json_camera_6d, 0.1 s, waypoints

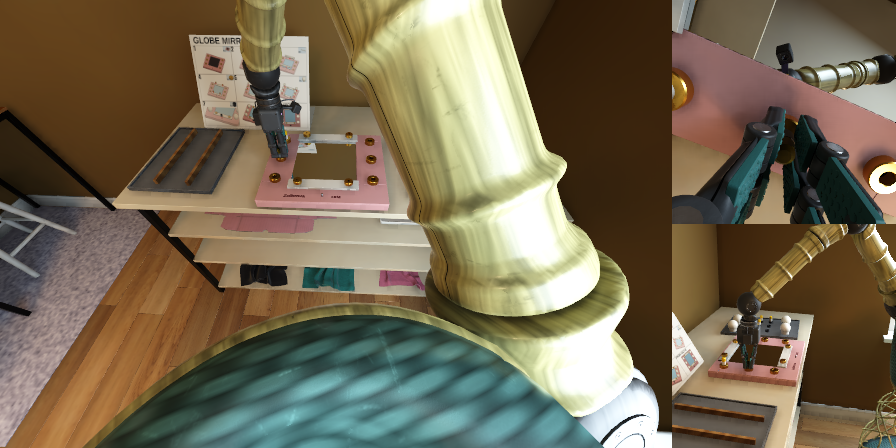R -181 -236 762, 0 61 79, 8 79 -61, 11. Base. Head -19 52. Camera 520, 0 -61 -79
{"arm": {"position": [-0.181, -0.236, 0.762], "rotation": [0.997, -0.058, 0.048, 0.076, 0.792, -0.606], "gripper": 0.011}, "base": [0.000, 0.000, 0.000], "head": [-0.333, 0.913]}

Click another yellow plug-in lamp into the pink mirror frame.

{"arm": {"position": [-0.181, -0.237, 0.761], "rotation": [0.997, -0.058, 0.048, 0.075, 0.793, -0.604], "gripper": 0.028}, "base": [0.000, 0.000, 0.000], "head": [-0.332, 0.913]}
